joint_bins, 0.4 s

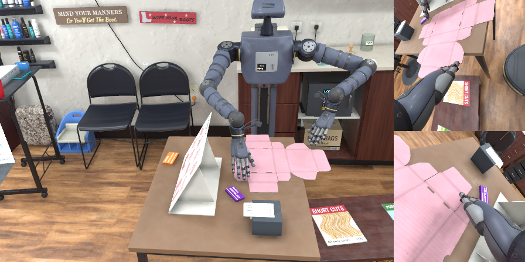R joints 71 18 -77 53 63 -65 24, 683 -127 836, -26 -6 -96, 94 21 -27, 28, tips 55 104 74, 27 141 100, 5 153 102, -18 145 97, -40 121 88. L joints 40 73 -59 120 70 -60 -1, 402 292 837, -19 19 -96, -68 68 27, 28, tips 55 -104 74, 26 -140 101, 4 -153 102, -18 -145 97, -39 -122 85. Torso joints 689. Base. Camera 2097 -94 1828, -86 -15 -49, -13 99 -6

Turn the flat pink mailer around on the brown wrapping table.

122 125 128 121 126 135 126 75 128 128 128 128 129 128 128 128 128 128 128 128 128 128 128 123 125 125 123 123 134 127 74 128 128 128 128 128 128 128 128 128 128 128 128 128 128 128 128 128 128 128
